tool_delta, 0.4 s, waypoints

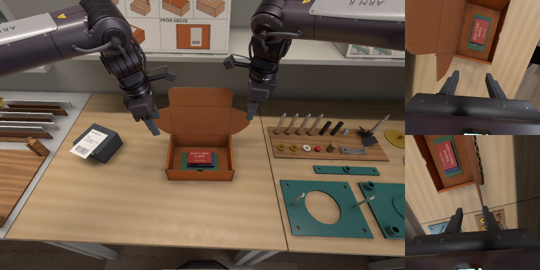R 147 414 431, -3 100 2, 19 -1 98, 40. L -137 421 383, 15 99 2, 13 0 -99, 55. Base. Head 0 51. Camera 648, 0 78 63, 100 0 0

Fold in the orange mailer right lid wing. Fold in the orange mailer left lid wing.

R520510497499497503500 L504434490502483492494 B500500500 E501501
